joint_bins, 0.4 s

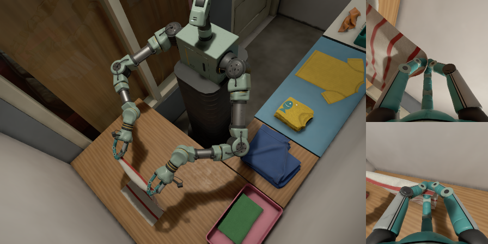R joints 80 25 -97 88 22 -50 -137, 735 -29 1127, 88 34 -35, 11 -83 -54, 0, tips 0 -3 148, 3 5 149, -10 5 147. L joints 50 36 -48 94 28 -60 -55, 738 242 1126, 94 -6 -35, 23 86 46, 0, tips 0 6 148, 8 -5 149, -7 -2 149. Torso joints 508. Base. Camera 647 613 2204, -23 -42 -88, -68 72 -16

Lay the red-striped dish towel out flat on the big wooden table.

117 133 123 152 131 106 135 80 128 128 128 128 128 128 128 128 128 108 137 129 151 129 114 141 25 128 128 128 128 128 128 128 128 128 128 128 128 128
